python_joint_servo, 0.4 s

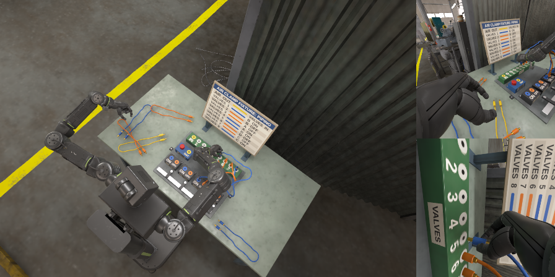R joints 96 6 -134 83 41 -71 68, 617 -99 91, 25 -68 -69, 94 35 0, 3, tips 13 29 104, 13 49 105, 5 38 52, -9 36 47, -18 35 43. L joints 109 106 -100 104 127 -70 -8, 373 420 282, -15 -55 -82, -97 25 0, 14, tips 12 -21 104, 13 -58 105, 5 -36 62, -9 -34 55, -18 -33 50. Torso joints 812. Base. Camera -6 -303 1652, 38 19 -90, 62 -78 10
right.servo_j([1.670, 0.109, -2.331, 1.453, 0.722, -1.231, 1.179])
right.gripper.move(0.003)
right.move_thumb(0.013, 0.029, 0.104)
right.move_index(0.013, 0.049, 0.105)
right.move_middle(0.005, 0.038, 0.052)
right.move_ring(-0.009, 0.036, 0.047)
right.move_little(-0.018, 0.035, 0.043)
left.servo_j([1.898, 1.849, -1.747, 1.819, 2.220, -1.220, -0.147])
left.gripper.move(0.014)
left.move_thumb(0.012, -0.021, 0.104)
left.move_index(0.013, -0.058, 0.105)
left.move_middle(0.005, -0.036, 0.062)
left.move_ring(-0.009, -0.034, 0.055)
left.move_little(-0.018, -0.033, 0.050)
torso.move(0.812)
base.move(0.000, 0.000, 0.000)

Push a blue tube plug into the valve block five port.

right.servo_j([1.631, 0.128, -2.296, 1.439, 0.685, -1.246, 1.157])
right.gripper.move(0.000)
right.move_thumb(0.017, 0.057, 0.091)
right.move_index(0.018, 0.024, 0.092)
left.servo_j([1.901, 1.848, -1.739, 1.818, 2.220, -1.227, -0.140])
left.move_index(0.013, -0.057, 0.105)
left.move_middle(0.005, -0.036, 0.061)
left.move_ring(-0.009, -0.034, 0.054)
torso.move(0.809)
